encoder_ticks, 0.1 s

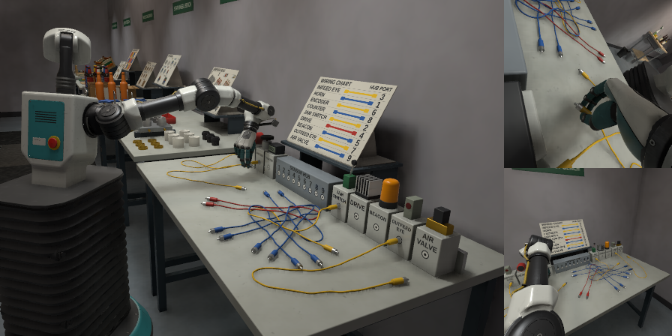R joints -44 127 46 -46 102 -28, 395 -583 65, 1 1 -100, -99 13 -1, 10, tips 15 33 124, 24 58 125, 6 56 125, -10 41 57, -21 41 52. Torso joints 193. Base. Camera -1116 -961 522, 93 22 -29, 24 -97 3
1549,3493,2577,1521,3207,1734,10,15,33,124,24,58,125,6,56,125,-10,41,57,-21,41,52,193,0,0,2048

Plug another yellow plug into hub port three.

1633,3488,2692,1383,3149,1647,0,17,55,117,22,48,121,5,46,120,-10,41,56,-21,41,51,193,0,0,2048
